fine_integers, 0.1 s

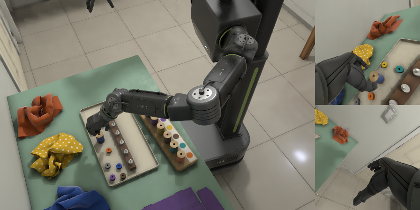R 494 -282 247, 0 0 -100, 100 0 0, 81, tips 13 -10 103, 18 89 104, 3 90 105, -11 90 102, -24 88 86. L 623 235 78, -1 0 -100, -100 9 1, 30, tips 13 -10 105, 12 -68 106, 5 -36 62, -8 -34 55, -18 -32 50. Base. Camera 594 910 1065, -18 -58 -79, -96 29 0
49408,-28163,24750,-22206,-22204,20,8060,1253,-1035,10329,1775,8898,10428,330,8962,10528,-1055,8990,10218,-2367,8784,8576,62341,23529,7802,21114,-23175,-105,2960,1252,-986,10462,1216,-6786,10559,548,-3626,6199,-826,-3357,5517,-1758,-3249,5025,0,0,0

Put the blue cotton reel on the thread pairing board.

49383,-28137,24762,-22209,-22210,15,8060,1252,-1034,10329,1776,8898,10428,330,8961,10529,-1056,8989,10218,-2368,8783,8577,62598,23606,6892,21276,-23136,-66,2966,1247,-977,10460,1219,-6802,10560,549,-3660,6182,-830,-3357,5505,-1733,-3242,5032,-4,8,0
